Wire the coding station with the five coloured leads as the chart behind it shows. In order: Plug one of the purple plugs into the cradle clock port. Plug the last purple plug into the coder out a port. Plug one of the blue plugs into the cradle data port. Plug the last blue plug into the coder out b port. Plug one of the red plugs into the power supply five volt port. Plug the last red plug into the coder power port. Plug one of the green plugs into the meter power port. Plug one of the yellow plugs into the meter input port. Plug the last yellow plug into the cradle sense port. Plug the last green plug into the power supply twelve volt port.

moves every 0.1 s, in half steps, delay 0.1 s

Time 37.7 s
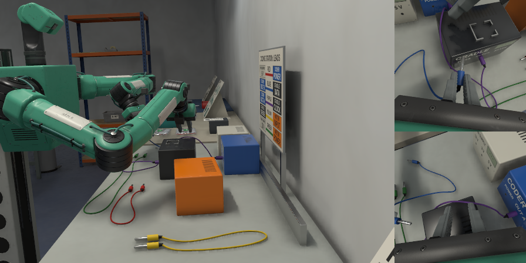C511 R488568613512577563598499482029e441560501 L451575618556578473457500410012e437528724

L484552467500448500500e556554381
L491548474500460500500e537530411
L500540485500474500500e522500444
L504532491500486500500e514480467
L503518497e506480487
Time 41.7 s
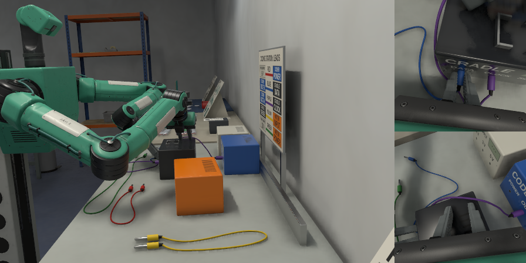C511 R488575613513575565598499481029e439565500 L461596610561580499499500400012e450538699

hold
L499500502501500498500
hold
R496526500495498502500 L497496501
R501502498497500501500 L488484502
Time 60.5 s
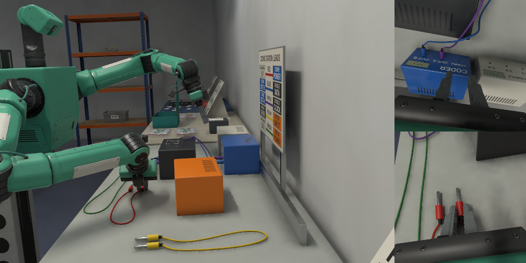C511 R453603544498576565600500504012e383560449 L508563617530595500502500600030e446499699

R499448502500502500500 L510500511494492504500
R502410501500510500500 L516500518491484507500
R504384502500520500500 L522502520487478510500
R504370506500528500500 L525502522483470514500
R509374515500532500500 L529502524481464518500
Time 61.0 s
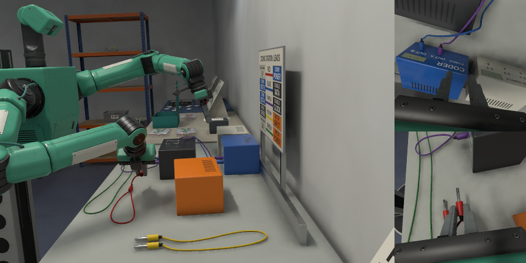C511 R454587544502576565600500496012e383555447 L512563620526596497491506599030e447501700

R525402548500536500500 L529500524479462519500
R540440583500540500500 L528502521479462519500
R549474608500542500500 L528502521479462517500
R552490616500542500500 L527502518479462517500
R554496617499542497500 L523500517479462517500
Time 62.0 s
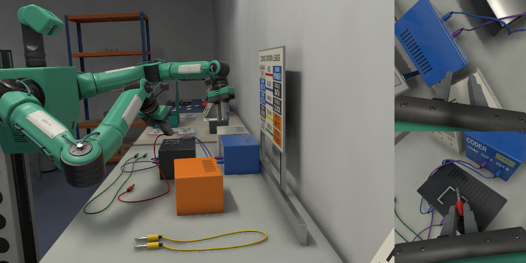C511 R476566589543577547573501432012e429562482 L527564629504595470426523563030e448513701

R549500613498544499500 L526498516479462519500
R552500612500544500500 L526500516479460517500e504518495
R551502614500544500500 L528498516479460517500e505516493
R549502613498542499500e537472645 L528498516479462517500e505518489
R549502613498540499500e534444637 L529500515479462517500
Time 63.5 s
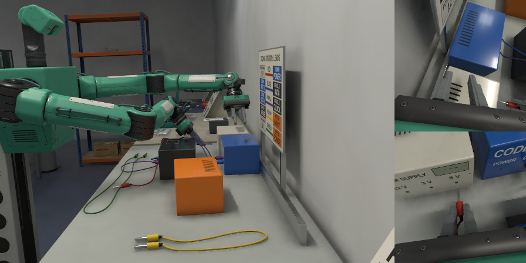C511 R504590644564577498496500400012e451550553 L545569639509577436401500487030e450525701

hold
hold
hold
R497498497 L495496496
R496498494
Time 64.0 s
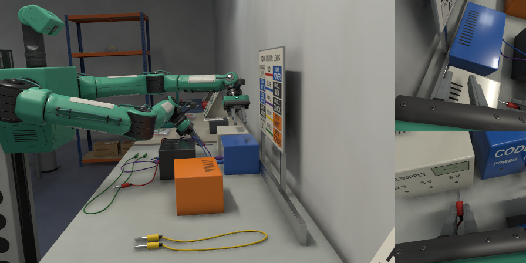C511 R504590644564577498497500400012e451550553 L545569639509577436401500486030e450525701

hold
L497496497
R499498497
hold
hold
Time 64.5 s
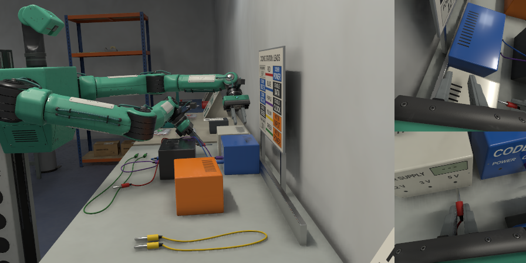C511 R504590643564577498497500400012e451550553 L545569639509577436401500486030e450525701

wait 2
R503502499 L497508503500498500500
R509508500 L498518506
R514516502 L498528506500498500500
R516518503 L497530503
R513514501 L496526500
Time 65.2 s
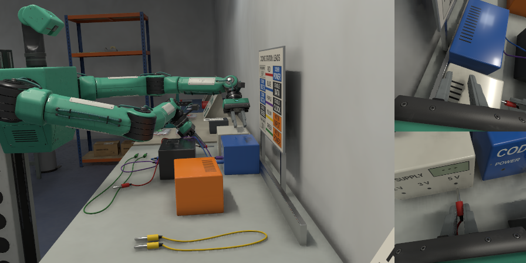C511 R506593644564577497496500400012e451551553 L545573640510577436401500485030e449527701

R509508500 L496520498
R510502498 L496516498
R512500498502498501500 L496518498500500500500
R513498499 L494524499
R514500497 L492530499
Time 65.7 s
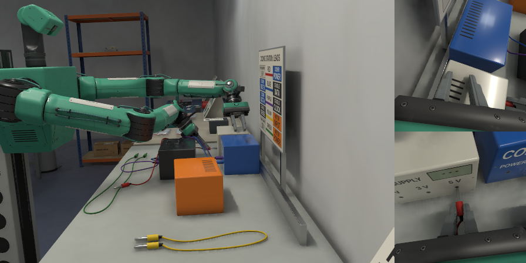C511 R509594644564577498497500400012e450552555 L544576640510576435401500485029e449530702

R509500500 L492532499
hold
hold
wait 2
R503498499
R510498498
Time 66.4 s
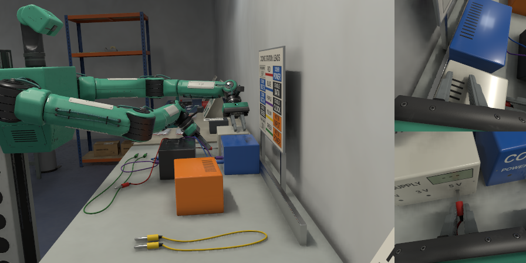C511 R511595644564577499497500400012e450552555 L544576640511575434401501485029e449530702

R516500498
R520500498
R523500497
R525500498
R525500498
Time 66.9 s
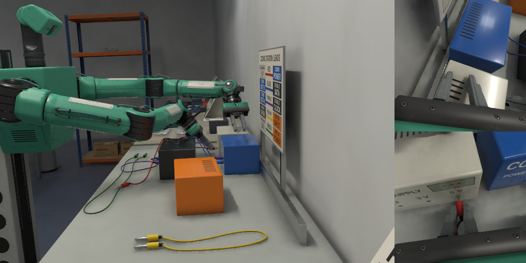C511 R514594644564577498497500400012e450551556 L544576640511575434401501485028e449531702

R528500497
R525500498
R519500497
hold
hold
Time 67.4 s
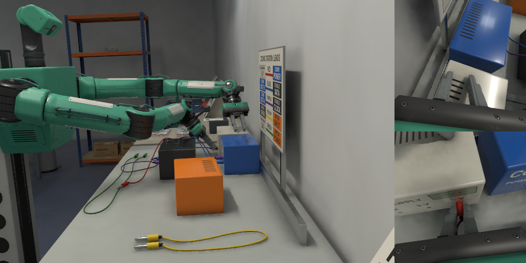C511 R517594644563578498497500400012e450550557 L544576640511575435401501484028e449531702

R506500496
R500500496501500498517
hold
hold
hold
R496496498 L493526497
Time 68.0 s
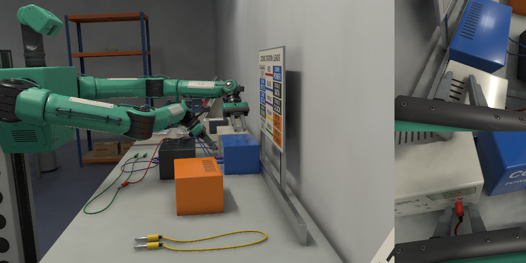C511 R517595643564577498497500400029e450551557 L544576640511575434401500484029e449530702

R486480498 L495502496503500499500
R470460494 L497474488501500498500
R450434478496492505500 L499452467
R432414460493484510500 L502438446
R424406439491478516500 L504454425504500502500
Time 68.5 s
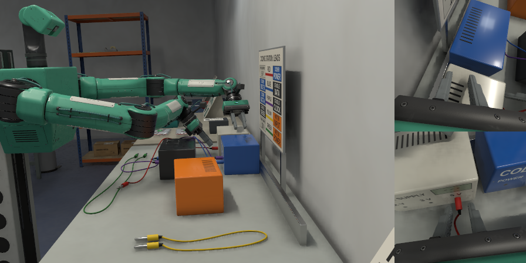C511 R512588642563578499499499400029e452548552 L545572638511574434401501484030e449528702

R425412426487474520500 L507472418504498502500
R428418421485470524500 L507494424504498502500
R428422421485468524500 L505506443502498501500
R421438415484468526500 L503512464
R415458410484466526500e493454412 L500514480
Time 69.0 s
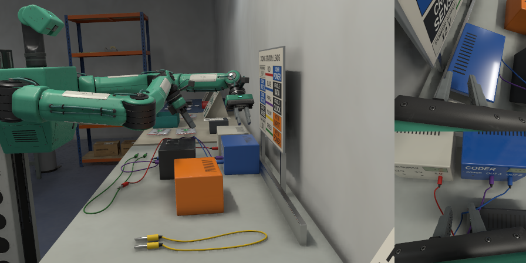C511 R493565624549587504524491403029e454537532 L547566620511576436401500483030e453525689

R413480405484464528500e487448405
R411494400484464528500e481450404
R409502399484466528500e474460406 Le504504491
R409504399484466528500e468460408
R412516403484464528500e467484416 L496500498
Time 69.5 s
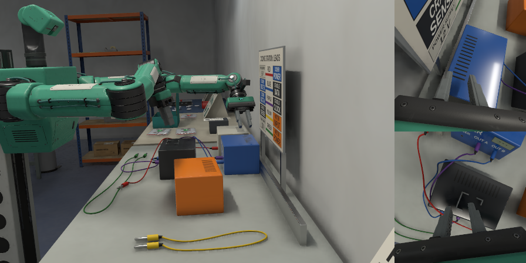C511 R471560600527596502555487417029e450525507 L547568617511576436401500483030e454526687

R413530403484464528500e466508424
R418554408484466528500e464516428
R421570411484468526500e461510429
R424576414485470524500e462516438 L497496501
R427578418488474523500e460530441
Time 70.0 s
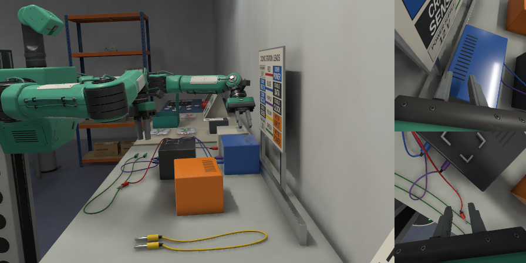C511 R450571575505600493579491440029e440524487 L547569617511576436401500483030e454526687

R441578435490478518500 Le503498488
R459574454492484514500
R476560474494490508500
R488546488
R495524496
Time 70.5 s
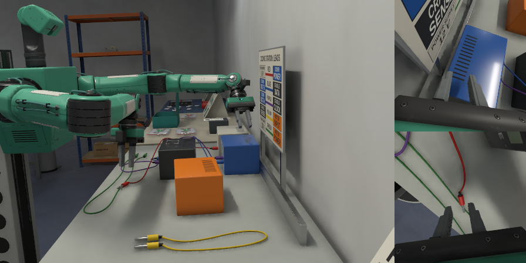C511 R437590560493599485589499455029e433532476 L547569617511576436401500483030e454525687

hold
hold
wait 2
R499498502
R498498504 L497498503
hold
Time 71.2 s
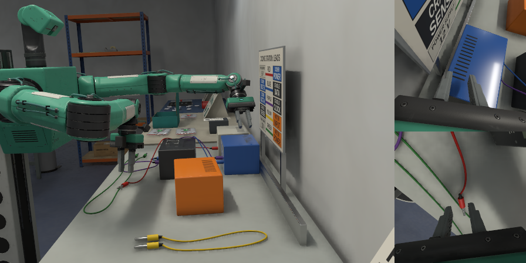C511 R437593560493599484590499455029e433534476 L547569617511576436401500483030e454525687

L497498503
hold
hold
R500506500500498500494
R503514499500496500500
R505528498502494501500
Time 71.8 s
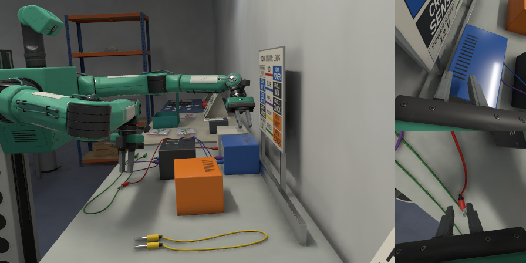C511 R437594560493599484590499456023e433534476 L547569617511576436401500483030e454525687

R506536496502492501500
R501534492500492500500
R496528489
R493518491500498500500
R494512493
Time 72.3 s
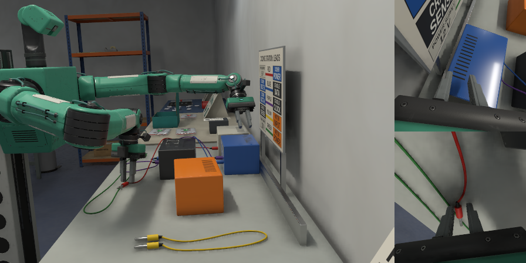C511 R438602558494599484592500461023e431538475 L547569617511576436401500483030e454525687

R495510496
R494508498500500500476
R494504499
R494504499
hold
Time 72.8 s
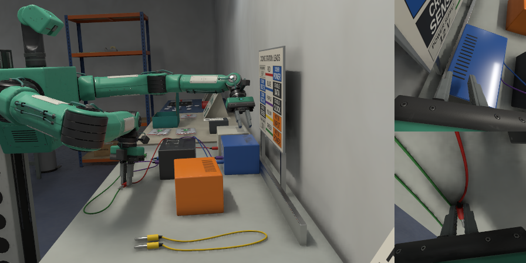C511 R437604557493599485592500461012e430539474 L547569617511576436401500483030e454525687

hold
hold
R497480501
R502454505500498500500
R514422517499488497500
R526402531497476497500
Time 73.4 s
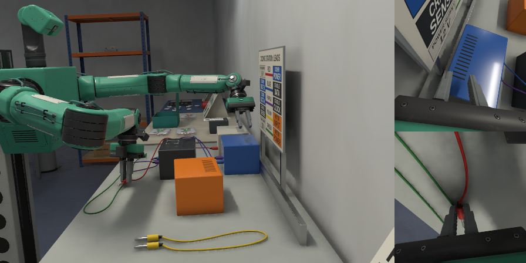C511 R437600558493599485592500462012e431538474 L547569617511576436401500483030e454525687

R540400548493464495500
R549410558491456496500e551420573 Le502506490
R552418562492450494500e543400576
R552422560492448494500e531390575
R551426559490446493500e523410571
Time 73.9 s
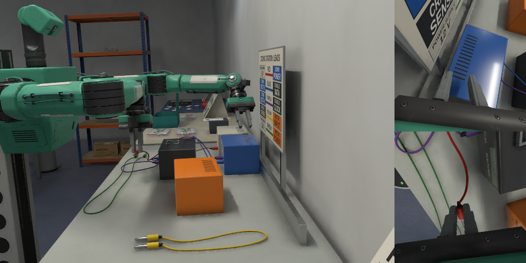C511 R448576570503598479600495494012e441519489 L547569617511576436401500483030e454525687

R552430560491446492500
R553440563491444492500
R555454563491442492500
R560472568491442492500
R565488572492442492500
